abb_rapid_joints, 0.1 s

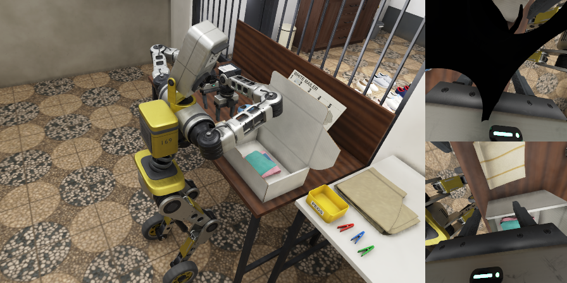R joints 105 -3 -94 97 105 -87 7, 311 90 952, 0 -6 -100, 100 3 0, 70. L joints 102 77 -94 135 107 -77 -31, 307 208 950, 1 -33 -94, -100 -4 0, 70. Torso joints 356. Base. Camera -396 -924 1824, 41 64 -64, 87 -48 8
T_ROB_R: MoveAbsJ [105.5,-3.5,-93.8,96.6,105.4,-87.0,7.0], vmax, fine, tool0;
T_ROB_R: g_MoveTo 70.3;
T_ROB_L: MoveAbsJ [102.5,77.2,-94.3,134.6,107.4,-77.2,-31.2], vmax, fine, tool0;
T_ROB_L: g_MoveTo 70.1;
Set_torso [355.9];
Set_base [0.0,0.0,0.0];

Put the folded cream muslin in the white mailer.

T_ROB_R: MoveAbsJ [104.7,-6.4,-94.4,94.0,104.9,-86.9,7.2], vmax, fine, tool0;
T_ROB_L: MoveAbsJ [101.3,80.0,-94.8,134.7,106.9,-76.8,-34.0], vmax, fine, tool0;
